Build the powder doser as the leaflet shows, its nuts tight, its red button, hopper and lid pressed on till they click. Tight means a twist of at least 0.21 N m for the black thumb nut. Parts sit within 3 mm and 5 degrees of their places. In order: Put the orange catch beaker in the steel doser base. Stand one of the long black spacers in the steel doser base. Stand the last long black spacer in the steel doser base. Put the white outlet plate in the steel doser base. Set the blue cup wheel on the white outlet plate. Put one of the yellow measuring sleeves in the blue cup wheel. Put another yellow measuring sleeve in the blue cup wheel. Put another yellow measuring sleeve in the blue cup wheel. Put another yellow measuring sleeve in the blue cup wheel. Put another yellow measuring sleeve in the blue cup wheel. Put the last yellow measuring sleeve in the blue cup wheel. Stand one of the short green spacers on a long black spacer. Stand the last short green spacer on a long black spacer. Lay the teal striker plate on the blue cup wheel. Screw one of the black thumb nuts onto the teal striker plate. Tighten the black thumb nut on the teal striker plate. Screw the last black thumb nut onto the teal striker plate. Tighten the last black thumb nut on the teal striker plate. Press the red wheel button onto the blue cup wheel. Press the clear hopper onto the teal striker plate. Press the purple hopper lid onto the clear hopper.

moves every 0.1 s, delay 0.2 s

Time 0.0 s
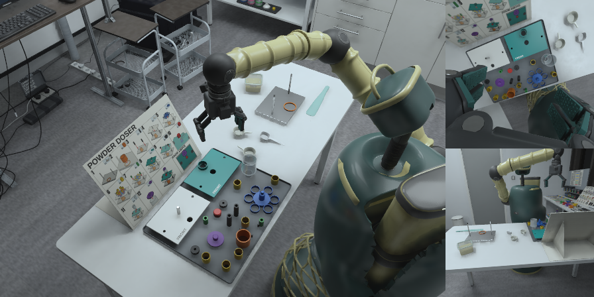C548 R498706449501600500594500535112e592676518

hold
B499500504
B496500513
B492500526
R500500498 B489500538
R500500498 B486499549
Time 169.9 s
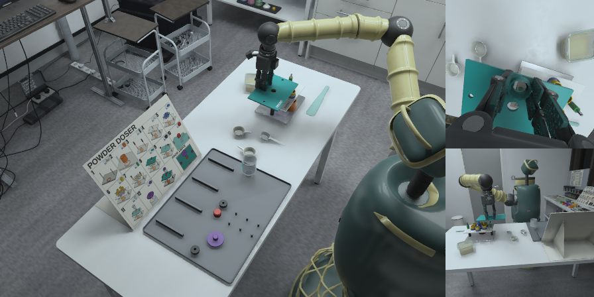C548 R545750563500600500553500585037e665692564

R501501501
hold
R500499499
hold
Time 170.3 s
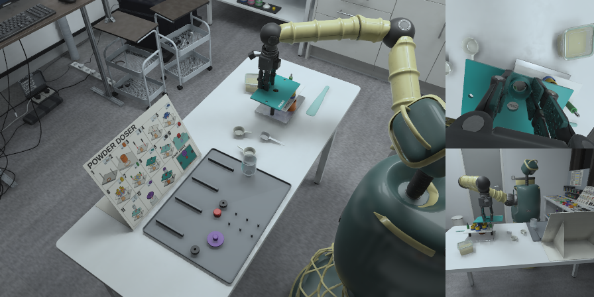C548 R546752565500600500553500585037e667693564

hold
R504499506
R509499515499501499500
R514499523
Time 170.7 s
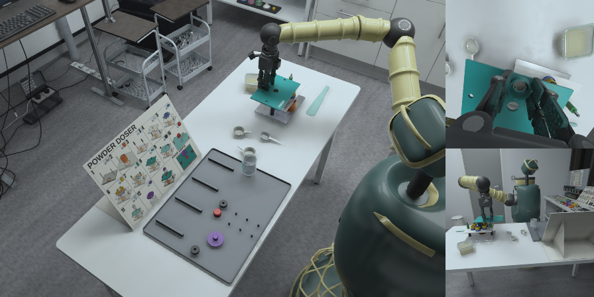C548 R547752566500600500553500585037e668693564

R516500528500500498500e512511504
R515500526500500498500e510509503
R512501522e508506502
R509500516500500499500
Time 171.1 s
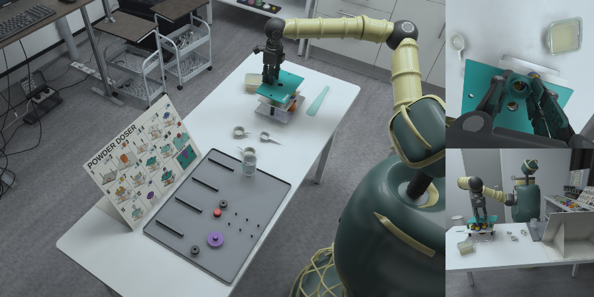C548 R553753578502600499554500584037e672697566

R507501510
R504505505500500499500
R501508501
R499508499
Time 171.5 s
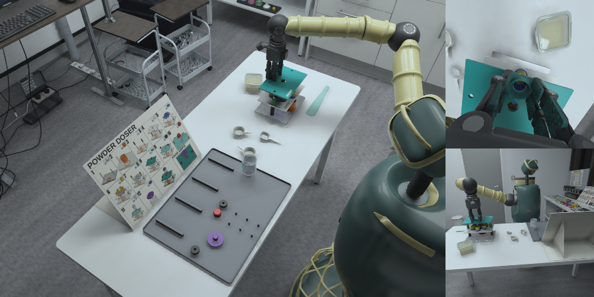C548 R557754583502600499554500584037e675699566

R499507499
R500507499
R500507499
R500508499
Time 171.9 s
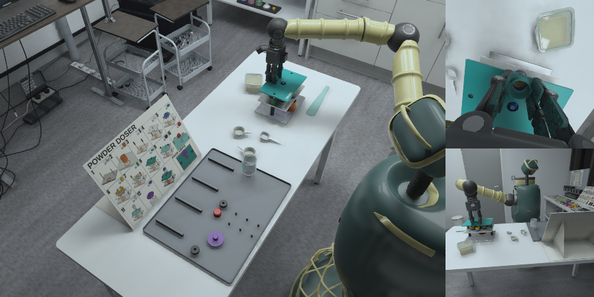C548 R556758583503600499554500584037e674700567

R500507499
R500504500
hold
hold
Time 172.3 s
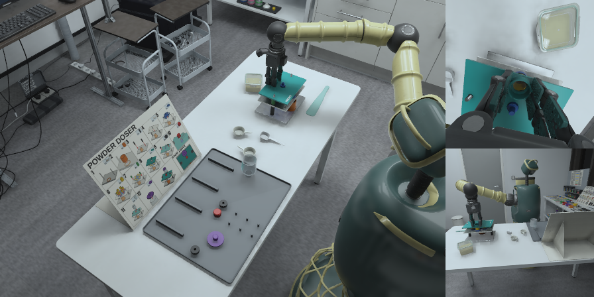C548 R557761583503600499554500584037e674701567

R500500499500500500511
hold
hold
hold
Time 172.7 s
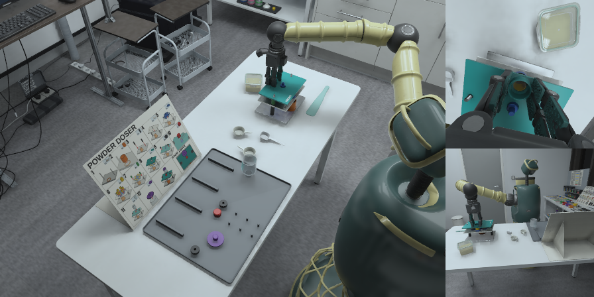C548 R557761583503600498554500584048e674701567

R499498499
R499490499
R499481498500499500500e500498499
R498477491500496500500e499495498
R495479484500493500489
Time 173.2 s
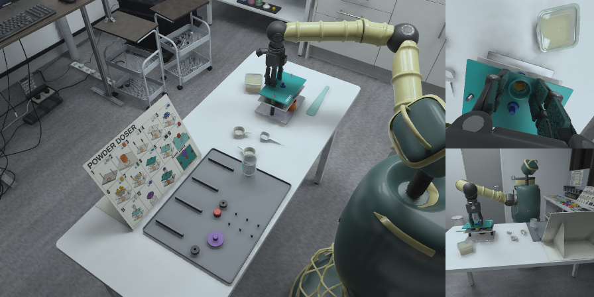C548 R556759583503600498554500584048e674700567

R490488474500491500500
R486498465500491500500
R483503458500489500500e486493498
R481503452500487501500e483493498
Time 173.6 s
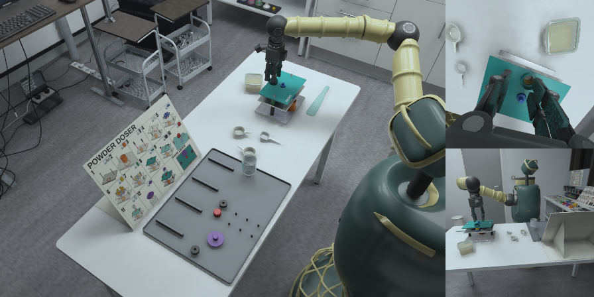C548 R553752574503600499544500590037e671695565

R480502449500487501500e480491497
R480501449499487500500e477490496
R480503449499487500500e475490495
R480504450499487501500e474490494
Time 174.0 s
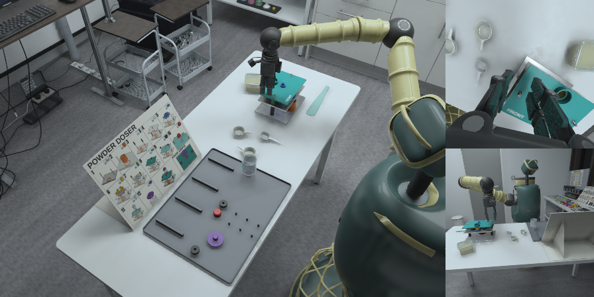C548 R545753553502600500526500597037e662691564

R480504449499487501500e472489493
R480504449500487500500e470490493
R480505449500487501500e468491492
R480505450499487501500e467491490
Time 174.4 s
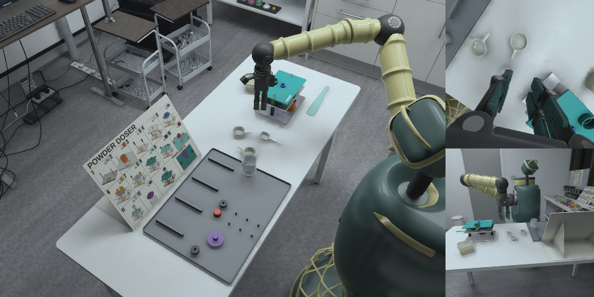C548 R536755531502600500506500600037e649686560

R480504450499487501500e465492489
R480505449499487500500e464492488
R480505449499487500500e463492486
R480504450499487501500e462494485
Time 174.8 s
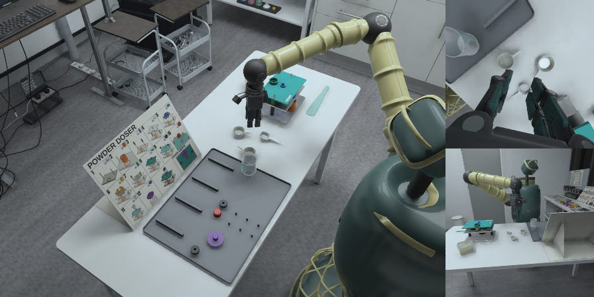C548 R527757509502600500486500599037e633682555

R480505450499486501500e462495483
R480505450499487501500e461496481
R480508450500487501500e460498481
R480511450500487501500e459500480
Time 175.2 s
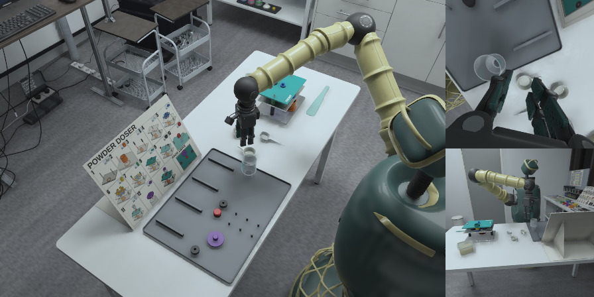C548 R518759486502600500466500594037e616679547

R481515451499487500500e459503479
R481519453499487500500e459506478
R481523455499487501500e460509479
R482526456500487501500e460512479
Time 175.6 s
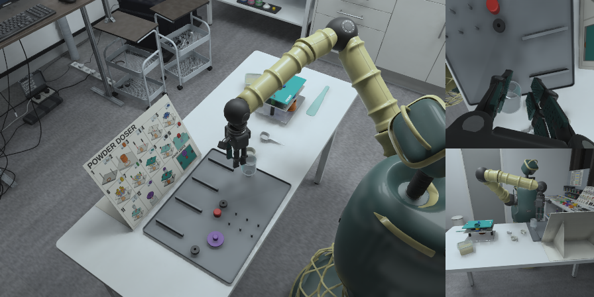C548 R510765465502600500448501585037e597680538

R483528459500487501500e462513478
R485529463499488501500e466514480
R488523472499491501500e474512484
R492515482500494501500e483509489
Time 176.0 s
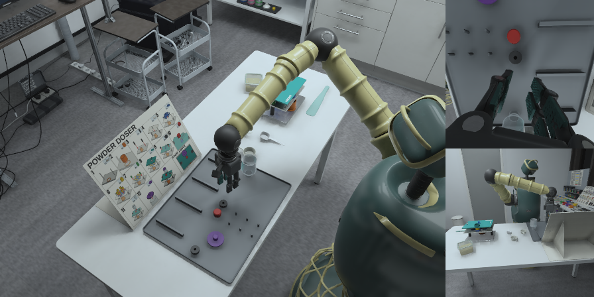C548 R502777446501600501432500573037e580685528

R496507491500497501500
hold
hold
hold
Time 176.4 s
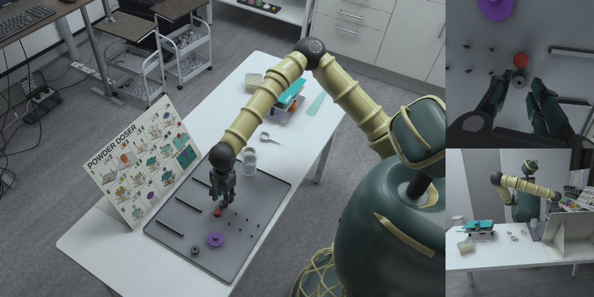C548 R499783439500600500426500568037e575688524

R500500500
hold
R501501500
R501501501
hold
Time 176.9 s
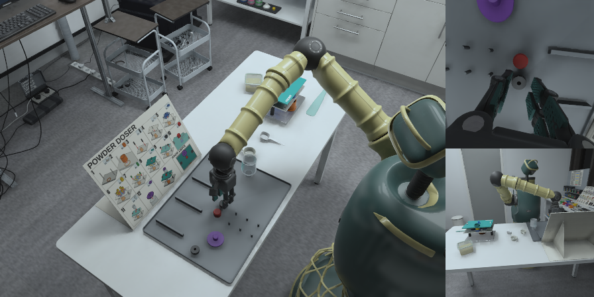C548 R499783439500600500426500568037e576688525

hold
hold
R501507499
R501513499
R501515500
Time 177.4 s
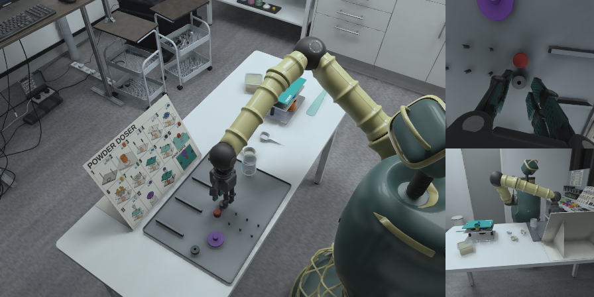C548 R500783439500600500426500568037e575688525

R500512500
R500506500
hold
hold
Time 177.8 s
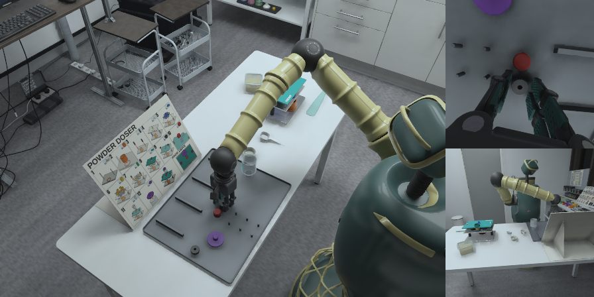C548 R500789439500600500426500568037e574690524

R500500499500500500483
hold
R500500500
hold
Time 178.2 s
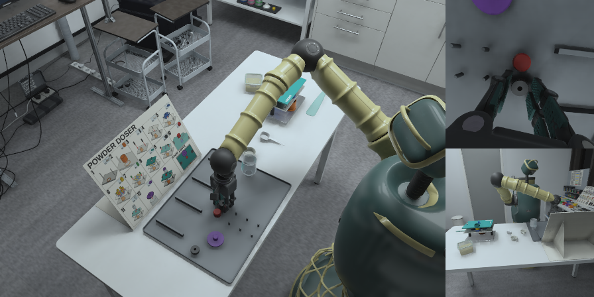C548 R500789439500600500426500568025e574690524

hold
R500500500500500500492
R500495500e501501502
R500486500500499500500e503498502
R502478503500497500500e508493504
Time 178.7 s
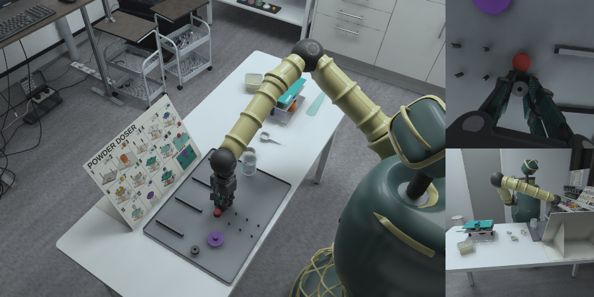C548 R500789439500600500426500568025e574690525

R505472508500493500504e514491508
R509471517500489500500e520493515
R514473527500487500500e527496522
R517474534500486499500e532498527
